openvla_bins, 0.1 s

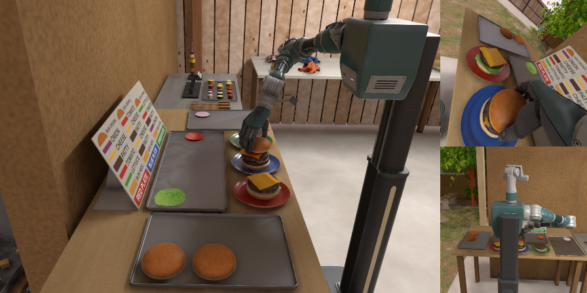R 137 -9 1289, -3 90 44, -62 33 -71, 88, tips 15 -5 124, 21 98 126, 4 97 125, -13 93 122, -27 92 108. Base. Camera 639, 2 -90 -43

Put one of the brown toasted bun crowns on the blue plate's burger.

128 128 128 128 128 128 233 127 126 128 128 129 127 128 129 128 128 129 128 128 129 127 128 128 128
